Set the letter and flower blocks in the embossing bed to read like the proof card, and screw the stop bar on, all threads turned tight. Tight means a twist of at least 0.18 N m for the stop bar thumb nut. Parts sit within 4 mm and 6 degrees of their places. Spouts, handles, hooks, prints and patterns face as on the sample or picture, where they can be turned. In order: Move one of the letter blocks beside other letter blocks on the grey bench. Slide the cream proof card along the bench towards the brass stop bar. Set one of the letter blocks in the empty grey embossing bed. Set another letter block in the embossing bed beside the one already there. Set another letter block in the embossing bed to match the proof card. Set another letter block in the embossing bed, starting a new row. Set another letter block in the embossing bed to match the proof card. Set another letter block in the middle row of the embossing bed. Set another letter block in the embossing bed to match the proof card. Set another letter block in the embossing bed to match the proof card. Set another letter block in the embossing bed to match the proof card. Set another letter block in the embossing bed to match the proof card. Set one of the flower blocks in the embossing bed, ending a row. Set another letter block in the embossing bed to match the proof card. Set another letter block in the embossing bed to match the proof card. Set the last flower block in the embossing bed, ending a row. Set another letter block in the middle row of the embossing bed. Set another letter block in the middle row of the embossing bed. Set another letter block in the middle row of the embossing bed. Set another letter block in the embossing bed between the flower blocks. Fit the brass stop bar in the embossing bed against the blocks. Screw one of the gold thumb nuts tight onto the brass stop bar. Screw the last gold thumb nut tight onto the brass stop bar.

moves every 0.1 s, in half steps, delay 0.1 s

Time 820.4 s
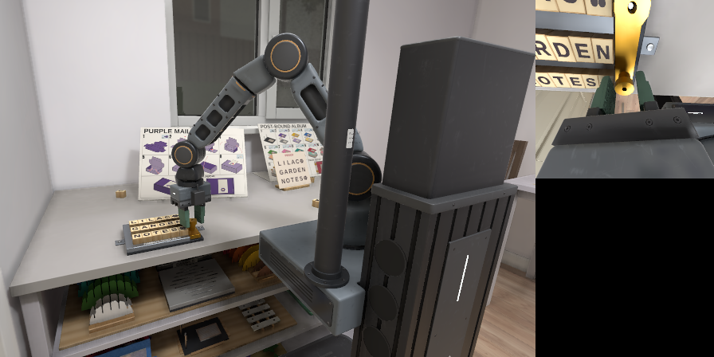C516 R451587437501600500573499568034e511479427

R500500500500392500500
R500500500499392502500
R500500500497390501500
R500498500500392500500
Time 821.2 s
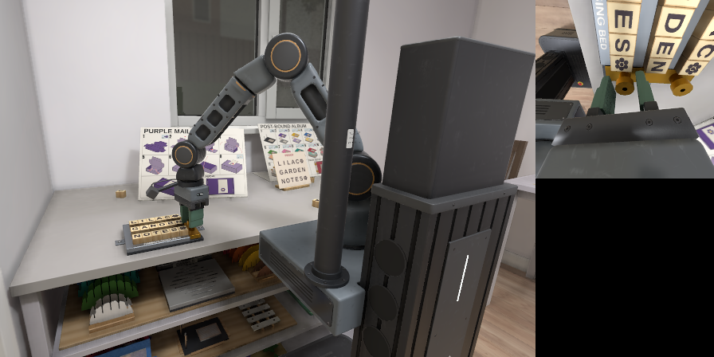C516 R451587437500600500426500567034e511479427

R500500500500392500500
R500500500500392500500
R500500500499392502500
R500500500497392501500
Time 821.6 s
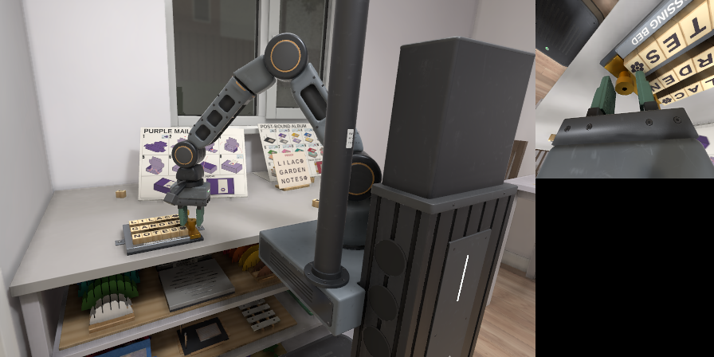C516 R451587437500600501400500495034e511479427

R500500500500392500500
R500498500500398500500
R500498500500434500500
hold
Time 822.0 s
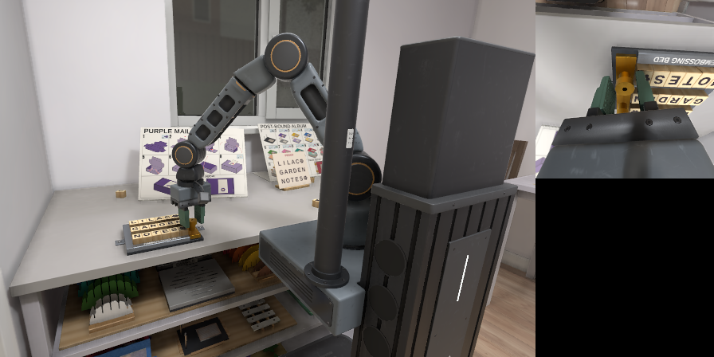C516 R451587437500600500432500427034e511479427

R502500501500496500500
R502500501500500500487
R500500500
hold
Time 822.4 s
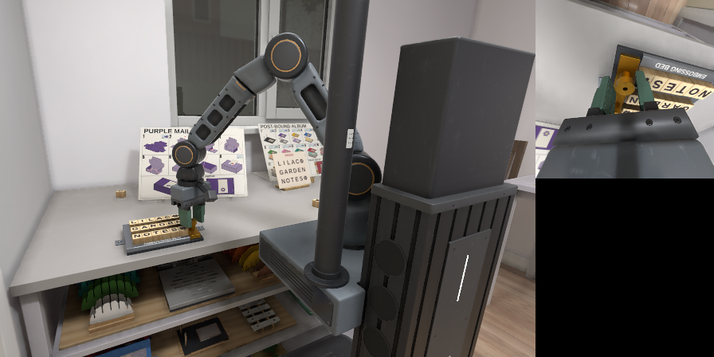C516 R451587437500600500440500420034e511479427

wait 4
R502500501500500500494
hold
hold
R502500501500542500500
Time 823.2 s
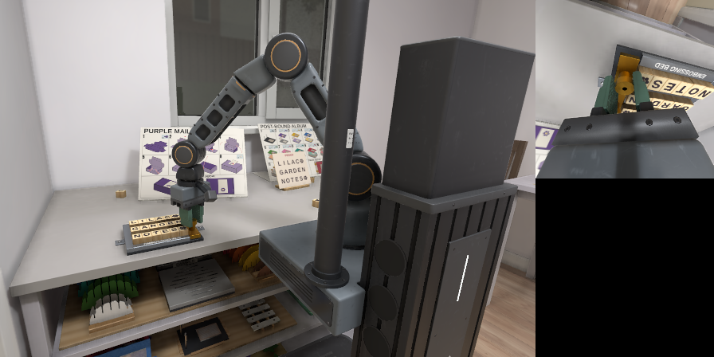C516 R451587437500600500440500420026e511479427

R502500501500584500500
R500500500500602500500
R500500500500602500500
R500500500500604500500
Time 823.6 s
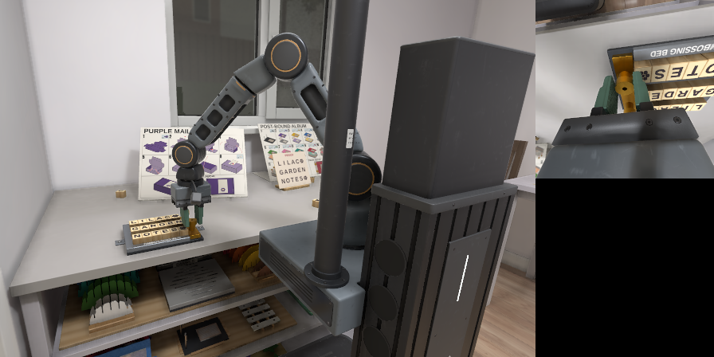C516 R451587437500600500410500456026e511479427

R500500500500600500500
R500500500500576500500
R500500500500550500500
R500500500500538500500
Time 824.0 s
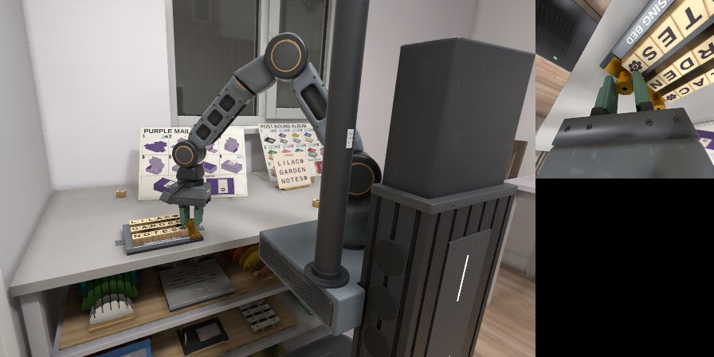C516 R451587437500600500402500521026e511479427

R500500500501534498500
R500500500501534498500
R500500500500538500500
R500500500500562500500
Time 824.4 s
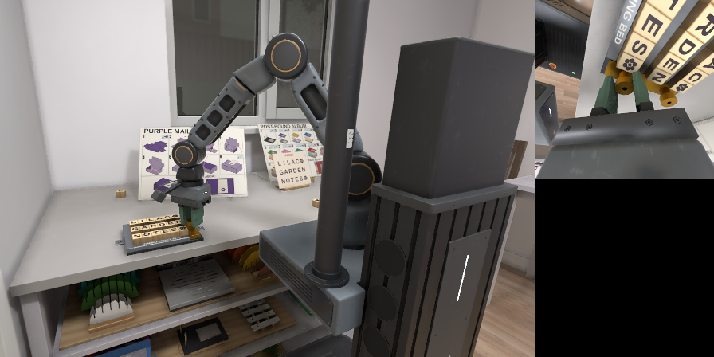C516 R451587437500600500411500546026e511479427

R500500500500586500500
R500500500500598500500
R500500500500602500500
R500500500500604500500
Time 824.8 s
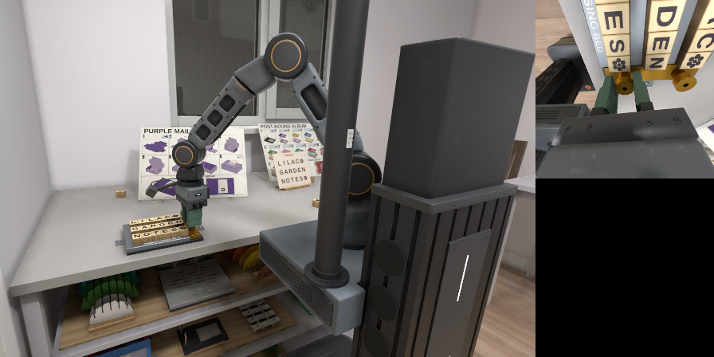C516 R451587437500600500449500586026e511479427

R500500500500604500500
R500500500500602500500
R500500500500602500500
R500500500500604500500
